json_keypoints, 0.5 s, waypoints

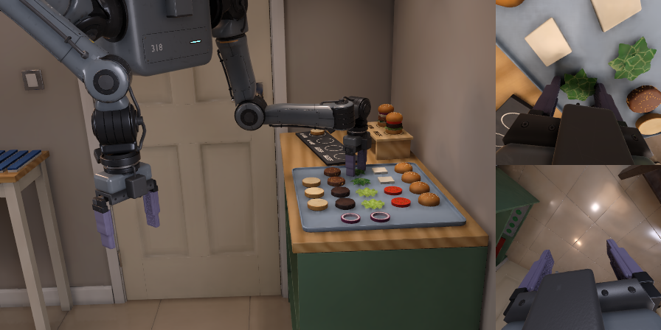R 352 -402 1045, 0 0 -100, 0 -100 0, 94. L 324 517 878, 0 0 -100, -3 -100 0, 60. Base. Camera 1095 -907 1460, -62 71 -33, 76 64 -6
{"right": {"points": [352.5, -401.8, 1165.4, 352.5, -344.8, 1045.4, 352.5, -458.8, 1045.4]}, "left": {"points": [324.6, 517.8, 998.0, 323.2, 477.1, 878.2, 325.2, 557.3, 877.9]}, "base": [0.0, 0.0, 0.000]}

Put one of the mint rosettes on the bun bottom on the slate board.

{"right": {"points": [352.5, -401.7, 1165.4, 352.5, -344.7, 1045.4, 352.6, -458.7, 1045.4]}, "left": {"points": [324.7, 517.9, 998.3, 323.4, 480.4, 878.4, 325.3, 554.6, 878.2]}}
